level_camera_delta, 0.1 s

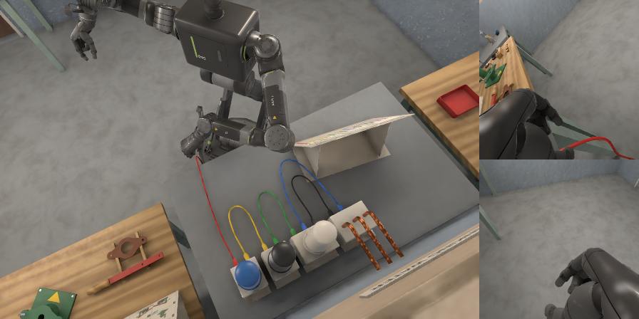R -659 880 875, 16 82 -55, -95 28 14, 16, tips 15 25 124, 15 69 126, 7 44 74, -10 40 66, -22 39 60. L -286 1204 595, 2 100 -5, 95 0 31, 20, tips 15 -22 124, 15 -71 125, 6 -43 74, -10 -40 66, -21 -39 59. Base. Camera 2089, -6 91 41, 100 6 0

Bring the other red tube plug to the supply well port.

R500500500500500500501t500500500i500500500m500500500l500500500 L500512501498500500501t500500500i500500500m500500500r500500499l499500500 B500500500
